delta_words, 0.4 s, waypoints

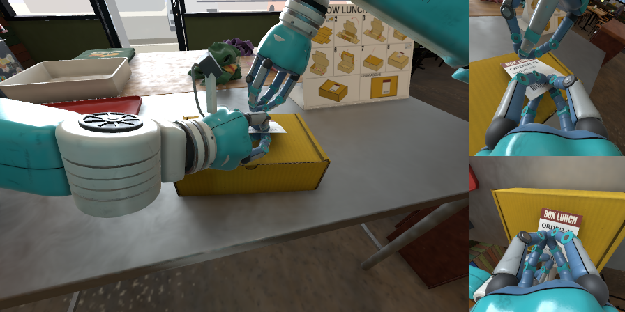R 43 159 320, -37 93 -2, 70 27 -66, 1, tips 0 -7 123, 8 0 123, 0 7 123, -8 0 123. L 45 173 254, 67 31 67, 51 -85 -11, 0, tips 0 7 122, 10 0 121, 0 -6 122, -7 0 123. Base. Head 0 42. Camera 291, 0 67 74, 100 0 0

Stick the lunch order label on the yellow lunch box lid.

R down 34 near 6 tipaway 0 close 1t500503498i495500497m500495498r505500497 L down 8 near 2t499493496i499504499m500510494r511500494 B500500500
